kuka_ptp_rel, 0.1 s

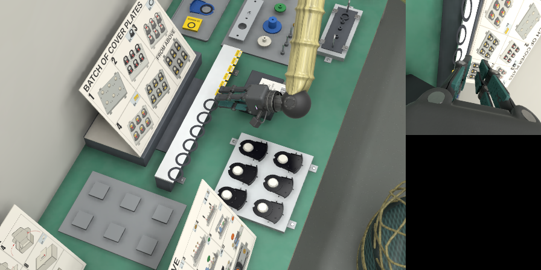R joints 118 36 41 124 26 86 39, 788 -237 135, 85 -39 -34, 31 -15 94, 20. Torso joints 579. Base. Camera 828 912 1716, 2 -54 -84, -100 3 -4

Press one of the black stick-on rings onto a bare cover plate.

PTP_REL {A1 -1.07, A2 -0.06, A3 -0.03, A4 -0.20, A5 -0.84, A6 0.35, A7 0.46}
